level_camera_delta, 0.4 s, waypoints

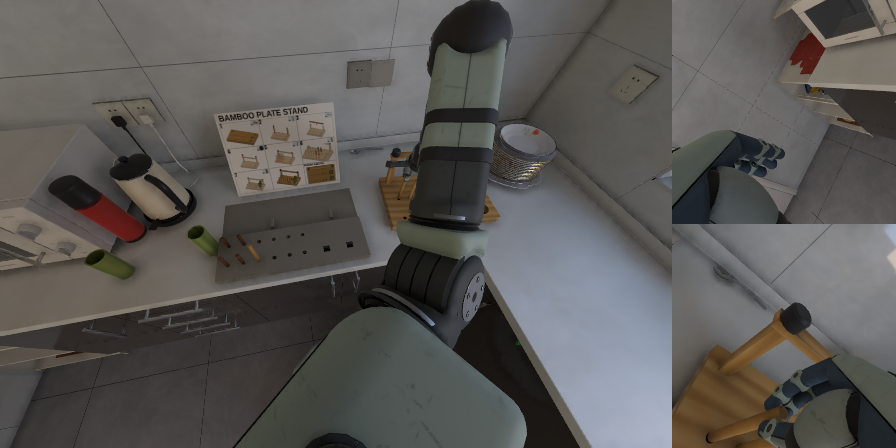R 241 551 555, 0 100 0, 24 0 97, 5, tips 12 31 104, 20 50 105, 5 48 105, -9 35 49. L -571 346 -170, -1 100 0, 99 1 -12, 81, tips 13 10 103, 18 -89 104, 3 -89 105, -11 -90 102. Base. Head -48 56. Camera 1501, 0 83 55, 100 0 0

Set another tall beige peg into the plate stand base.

R501505501500500500495t500506498i499495498m500499500r500500499 L500500500 B500500500 E501500
